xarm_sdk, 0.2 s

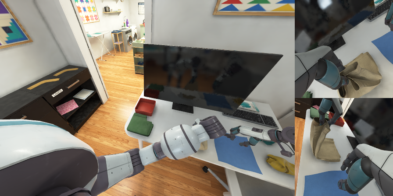R 613 -383 430, -1 0 -100, 50 87 0, 29, tips 21 33 153, 30 83 154, 6 83 154. L 542 -132 439, -10 0 -99, -98 -19 10, 0, tips 21 -47 154, 30 -66 156, 5 -62 154. Base. Head 25 43. Camera 100 35 1080, 66 31 -68, 43 -90 0
right.set_servo_cartesian([613.1, -382.9, 430.4, 180.0, -0.4, 150.0])
right.set_gripper_position(210)
right.move_thumb(20.9, 33.5, 153.0)
right.move_index(30.1, 83.5, 154.3)
right.move_middle(5.6, 83.1, 154.5)
left.set_servo_cartesian([542.3, -131.6, 438.6, 174.1, 1.0, -79.0])
left.set_gripper_position(0)
left.move_thumb(21.3, -46.9, 153.9)
left.move_index(29.6, -65.8, 155.6)
left.move_middle(5.4, -62.3, 153.6)
base.move(0.0, 0.0, 0.0)
head.move(25.3, 42.8)

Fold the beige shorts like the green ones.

right.set_servo_cartesian([613.8, -382.4, 430.3, 180.0, -0.4, 150.0])
right.set_gripper_position(213)
right.move_thumb(21.1, 33.2, 153.0)
right.move_index(30.0, 83.6, 154.3)
right.move_middle(5.6, 83.7, 154.5)
left.set_servo_cartesian([568.2, -125.4, 427.6, 168.0, 1.5, -79.2])
left.move_thumb(25.6, -84.3, 137.0)
left.move_index(28.2, -40.2, 143.5)
left.move_middle(6.6, -53.2, 148.5)
base.move(0.0, 0.1, 0.0)
